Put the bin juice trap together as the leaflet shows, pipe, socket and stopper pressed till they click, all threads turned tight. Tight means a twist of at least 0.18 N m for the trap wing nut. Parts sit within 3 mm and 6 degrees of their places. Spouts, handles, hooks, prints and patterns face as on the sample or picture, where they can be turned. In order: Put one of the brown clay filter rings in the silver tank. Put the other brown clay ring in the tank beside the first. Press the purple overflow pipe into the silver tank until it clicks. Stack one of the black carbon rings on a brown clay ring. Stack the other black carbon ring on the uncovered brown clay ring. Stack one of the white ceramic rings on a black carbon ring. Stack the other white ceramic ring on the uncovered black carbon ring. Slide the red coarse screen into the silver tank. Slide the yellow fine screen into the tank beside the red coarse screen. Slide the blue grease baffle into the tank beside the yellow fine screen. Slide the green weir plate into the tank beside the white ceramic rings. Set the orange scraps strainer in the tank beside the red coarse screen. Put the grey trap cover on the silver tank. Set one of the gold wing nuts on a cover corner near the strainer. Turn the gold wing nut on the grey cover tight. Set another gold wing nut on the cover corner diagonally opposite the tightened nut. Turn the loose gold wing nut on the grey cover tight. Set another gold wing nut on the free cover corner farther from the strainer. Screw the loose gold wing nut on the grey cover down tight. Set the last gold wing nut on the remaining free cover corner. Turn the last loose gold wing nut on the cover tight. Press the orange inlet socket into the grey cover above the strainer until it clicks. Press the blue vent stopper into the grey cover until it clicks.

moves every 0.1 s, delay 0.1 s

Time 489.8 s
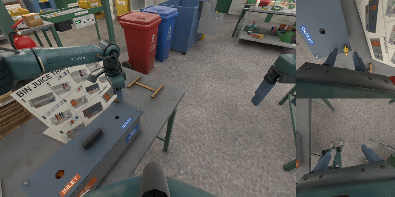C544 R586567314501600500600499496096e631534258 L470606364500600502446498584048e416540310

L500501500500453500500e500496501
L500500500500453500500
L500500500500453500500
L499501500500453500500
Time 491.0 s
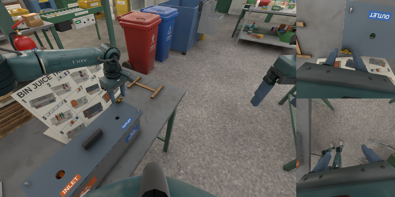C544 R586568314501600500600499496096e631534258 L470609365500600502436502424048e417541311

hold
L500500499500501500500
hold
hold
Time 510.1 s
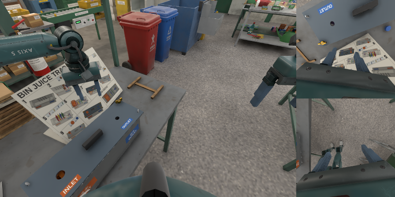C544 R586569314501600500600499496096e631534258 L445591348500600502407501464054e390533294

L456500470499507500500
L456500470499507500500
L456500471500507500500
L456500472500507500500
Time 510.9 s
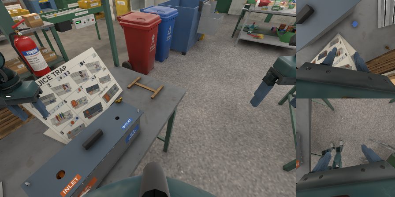C544 R586569314501600500600499496096e631534258 L405591324500600501401501485054e368538257

L448500489500507501500
L448500491500507500500
L448500492500507500500
L448500493499507500500
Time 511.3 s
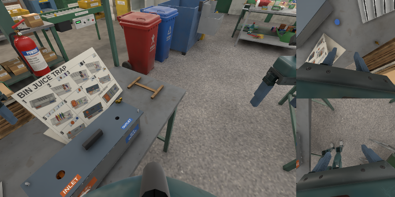C544 R586569314501600500600499496096e631534258 L382591320500600502400500495054e366540244

L447500493500507501500
L447500493500507501500
L448501492500507500500
L448502493500507500500
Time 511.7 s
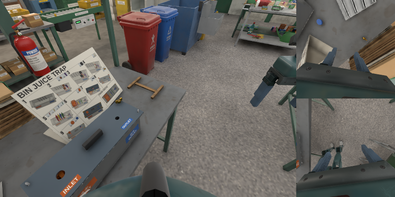C544 R586569314501600500600499496096e631534258 L359591317500600501400500506054e366540240

L450507493500507501500
L454517494500507501500
L463530495500506501500
L476543497
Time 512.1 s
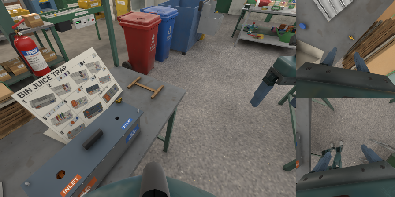C544 R586569314501600500600499496096e631534258 L337595314500600501401500516054e366540243

L488550499
L496553500501501500500
L500547500
Re499500500 L500536500e502503514
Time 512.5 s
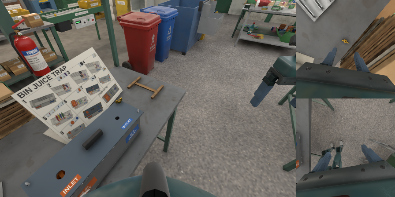C544 R586569314501600500600499496096e631534258 L330613313500600500402500519054e367542249

L500523500
L500509501
hold
hold
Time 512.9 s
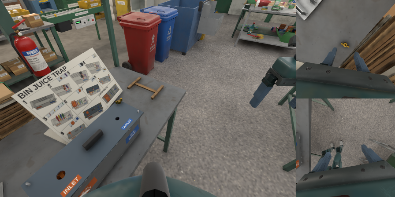C544 R586569314501600500600499496096e631535258 L330628313500600501402500520054e368544254

hold
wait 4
L501509499500506500500
L502519498500512500500
L501528498500513500500
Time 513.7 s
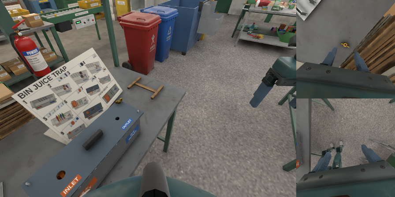C544 R586569314501600500600499496096e631535258 L330629313500600501403500523054e368544254

L500531498500511501500
L501528498500507501500
L501520499
L500510500
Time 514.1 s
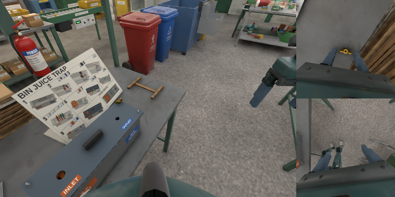C544 R586569314501600500600499496096e631535258 L331642312500600501408499538054e369548259

hold
hold
L500500500500500500470
hold
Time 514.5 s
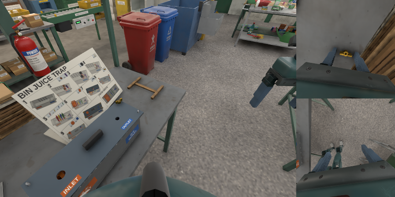C544 R586569314501600500600499496096e631535258 L331644313500600501408499538054e370549260

hold
hold
hold
hold
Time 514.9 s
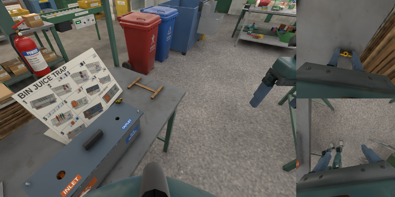C544 R586569314501600500600499496096e631535258 L331644312500600501408499538035e370550260

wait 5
L500499500
hold
hold
hold
L504486502500501500500
L510471503500502500500
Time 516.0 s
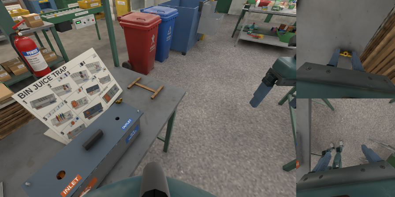C544 R586569314501600500600499496096e631535258 L331643312500600501408499539035e370549260

L522464505500505500500
L533463508499509499500
L538462510499510499500
L539462510500510500500
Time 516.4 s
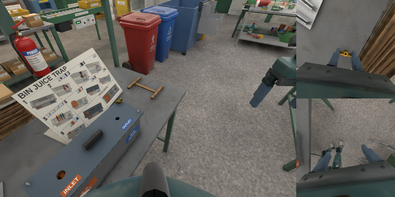C544 R586569314501600500600499496096e631535258 L342627315500600501412499548035e367543250

L538463510500510500500
L539462510500510499500
L539463510499510499500
L539464509499510500500
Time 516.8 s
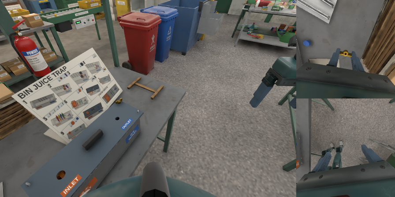C544 R586569314501600500600499496096e631535258 L359610319499600502420498560035e366541244

L542465509500511499500
L543468506500511499500
L546474502500512500500
L550481498500512500500
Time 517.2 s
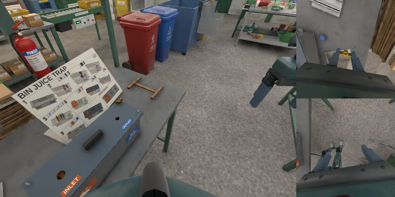C544 R586569314501600500600499496096e631535258 L377595321499600502431498572035e366540245

L553488494499513499500
L554494492499513499500
L554499493500514499500
L554500497500514499500e504497523
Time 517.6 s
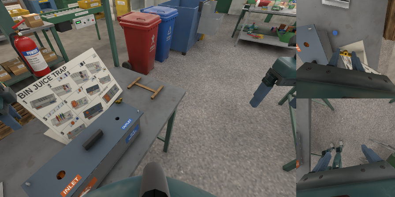C544 R586569314501600500600499496096e631535258 L401591318499600501447498585035e367539249

Re499497499 L553500506500514499500e508495535
L551501515500514500500e512495543
L547500525500514500500
L544500532500514499500
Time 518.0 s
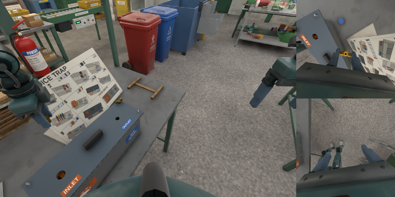C544 R586569314501600500600499496096e631534258 L423591321499600502466498594035e370538263

L544502533500514499500
L545504532500513500500
L546506528500513500500
L548509525500513500500
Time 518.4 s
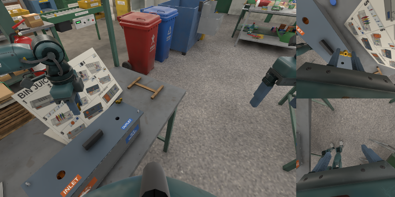C544 R586569314501600500600499496096e631534258 L443592335499600501486499599035e382537285

L549512520501513499500e535501534
Re500503501 L551514516501513499500
L550514514501513500500
L550515513500513500500
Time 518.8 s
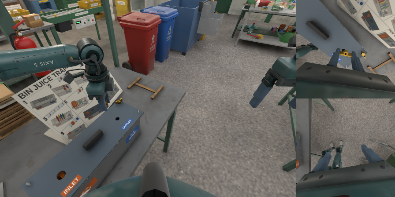C544 R586569314501600500600499496096e631535258 L465597343500600501506499600035e398538301

L551515513500513500500
L549515512501512499500
L540512510501510499500
L528509507500507500500
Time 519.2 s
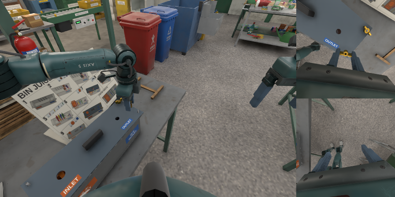C544 R586569314501600500600499496096e631535258 L487604348500600501525499597035e418542311

L514504504
L504501501
hold
hold
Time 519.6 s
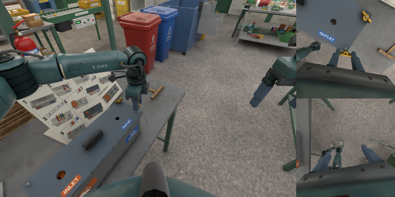C544 R586569314501600500600499496096e631535258 L492605349499600501529499596035e426544313

hold
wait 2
L500505500501501499500
L501511500
L501512500
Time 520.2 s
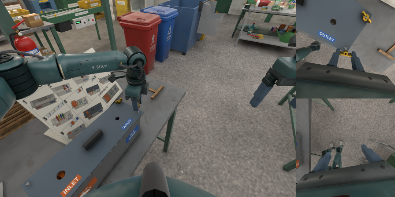C544 R586569314501600500600499496096e631535258 L492606349500600502530498596035e425544313

L501509501
L500508501
L500508500
hold
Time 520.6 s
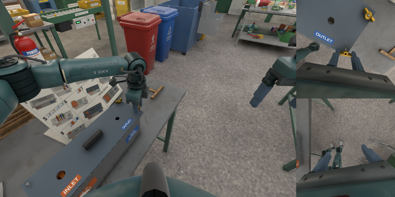C544 R586569314501600500600499496096e631535258 L493610350500600502530498595035e426546313

L500504500
hold
hold
L500503500
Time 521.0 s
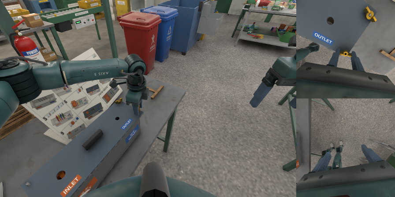C544 R586569314501600500600499496096e631535258 L493612349500600502530498595035e426547313

L500506500500504500500
L500505500500520500500
L501503500500537500500
L501503500500545500500
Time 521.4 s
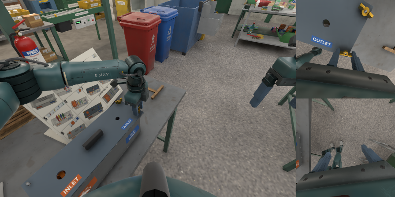C544 R586569314501600500600499496096e631535258 L493613350500600502548498587035e426548313

L501503501500543500511
L501503501500528500500
L500501500
hold
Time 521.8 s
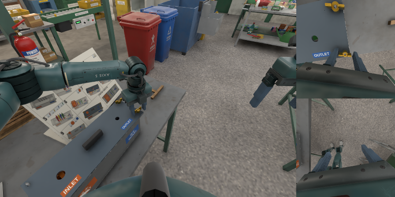C544 R586569314501600500600499496096e631535258 L493614350500600502584499554046e426548313

L499498501
L496495506
L492491510
L487493504
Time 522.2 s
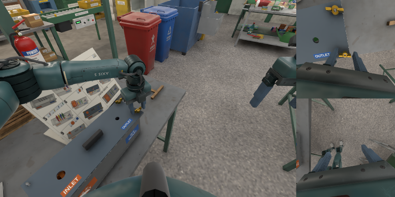C544 R586569314501600500600499496096e631535258 L491612351500600502584498554046e426547313

L487497495
L498500488500498500500
L511500484500495500500
L513500479500493500500e502496501
